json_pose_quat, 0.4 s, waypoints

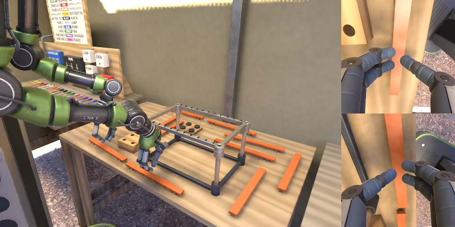R 364 -116 63, 0 0 -100, -86 -51 0, 7, tips 0 -11 143, 12 14 145, -12 13 145. L 223 152 64, 1 0 -100, -89 -46 -1, 7, tips 0 12 142, 12 -13 144, -12 -12 144. Base. Camera 199 -796 557, 31 87 -38, 94 -34 -1
{"right": {"position": [0.364, -0.116, 0.063], "rotation": [0.001, -0.868, 0.497, 0.001], "gripper": 0.007, "thumb": [0.000, -0.011, 0.143], "index": [0.012, 0.014, 0.145], "middle": [-0.012, 0.013, 0.145]}, "left": {"position": [0.223, 0.152, 0.064], "rotation": [0.002, -0.855, 0.518, -0.002], "gripper": 0.007, "thumb": [0.000, 0.012, 0.142], "index": [0.012, -0.013, 0.144], "middle": [-0.012, -0.012, 0.144]}, "base": [0.000, 0.000, 0.000]}

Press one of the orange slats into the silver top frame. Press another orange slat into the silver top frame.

{"right": {"gripper": 0.018, "thumb": [0.000, -0.018, 0.145], "index": [0.012, 0.017, 0.146], "middle": [-0.012, 0.017, 0.146]}, "left": {"gripper": 0.018, "thumb": [0.000, 0.018, 0.146], "index": [0.012, -0.017, 0.147], "middle": [-0.012, -0.017, 0.147]}}
